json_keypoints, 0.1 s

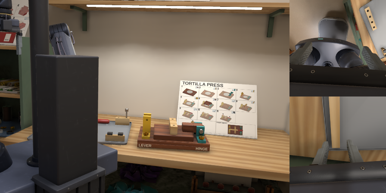R 506 -482 135, 0 0 -100, -65 76 1, 39. L 305 -53 403, 0 0 -100, 0 -100 0, 110. Base. Camera -739 433 436, 59 -78 -17, -79 -61 4
{"right": {"points": [506.7, -482.9, 255.4, 525.6, -504.9, 135.3, 486.9, -459.9, 135.6]}, "left": {"points": [305.0, -53.4, 523.3, 304.8, -118.2, 403.2, 304.8, 11.8, 403.5]}, "base": [0.0, 0.0, 0.000]}

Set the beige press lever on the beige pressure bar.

{"right": {"points": [528.2, -477.1, 231.5, 545.8, -500.6, 111.5, 509.9, -453.4, 111.6]}, "left": {"points": [304.9, -53.5, 523.4, 304.6, -118.3, 403.3, 304.6, 11.7, 403.5]}, "base": [0.2, 0.0, 0.000]}
